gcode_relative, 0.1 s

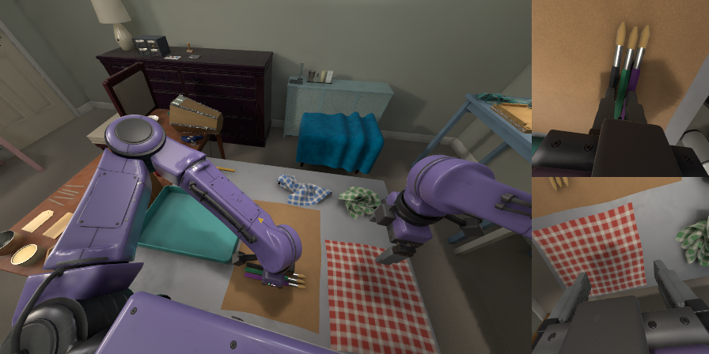R 360 -211 172, 0 0 -100, 100 0 0, 94. L 258 25 27, 0 0 -100, -100 -4 0, 19. Base. Camera 126 18 591, 64 15 -75, 23 -97 0

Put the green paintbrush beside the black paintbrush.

T2 G91 G1 X0.0 Y0.0 Z0.0 A0.0 B0.0 C0.0 S26.9
